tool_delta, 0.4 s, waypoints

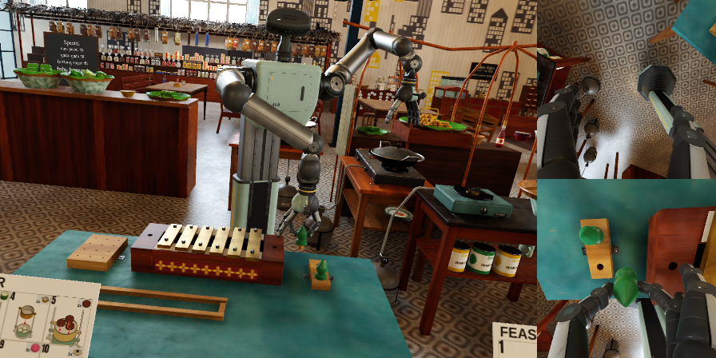R 166 568 1185, 1 100 -1, -100 1 0, 28, tips 0 -25 144, 23 80 144, 0 21 146, -23 79 145. L 592 213 1629, 0 100 0, -91 0 -42, 126, tips 0 76 145, 23 -74 147, 0 -74 147, -23 -74 147. Base. Camera 1517, 3 31 95, 100 -9 0

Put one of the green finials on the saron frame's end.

R506578473500499500485t500530487i500499500m500457474r500500500 L500500500 B500500500
